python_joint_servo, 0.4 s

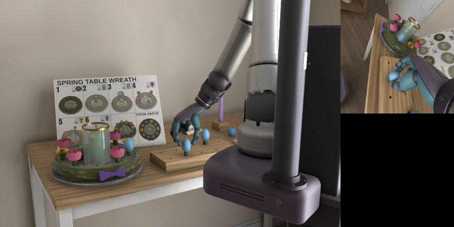R joints 60 26 27 123 48 34 -117, 404 -109 884, 0 0 -100, 76 65 0, 30, tips 15 23 124, 24 68 125, 6 68 126, -10 40 66, -21 39 60. Torso joints 648. Base. Camera -348 844 1273, 64 -74 -23, -76 -65 -1
arm.servo_j([1.044, 0.448, 0.474, 2.155, 0.841, 0.587, -2.046])
arm.gripper.move(0.030)
arm.move_thumb(0.015, 0.023, 0.124)
arm.move_index(0.024, 0.068, 0.125)
arm.move_middle(0.006, 0.068, 0.126)
arm.move_ring(-0.010, 0.040, 0.066)
arm.move_little(-0.021, 0.039, 0.060)
torso.move(0.648)
base.move(0.000, 0.000, 0.000)

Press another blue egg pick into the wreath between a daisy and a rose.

arm.gripper.move(0.010)
arm.move_thumb(0.015, 0.023, 0.125)
arm.move_index(0.024, 0.060, 0.125)
arm.move_middle(0.006, 0.065, 0.125)
arm.move_ring(-0.010, 0.040, 0.065)
